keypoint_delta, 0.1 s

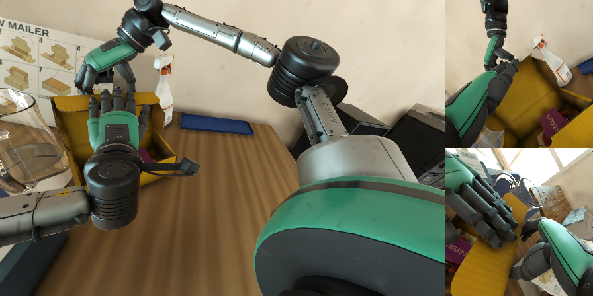R -232 212 401, -6 99 11, -80 2 -60, 61, tips 15 9 124, 24 85 125, 6 85 125, -10 40 66, -21 40 59. L -162 259 314, -30 73 61, 31 68 -66, 30, tips 55 -104 75, 27 -143 97, 4 -154 102, -18 -145 98, -39 -121 87. Base. Head -49 26. Camera 1156, 14 60 79, 97 -23 0

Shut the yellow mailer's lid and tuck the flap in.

R501500500503501502496501497t500500500i500500500m500500500r500500500l500500500 L500514500499497506497488509t500500500i500501500m500500500l499498496 B500500500 E500500
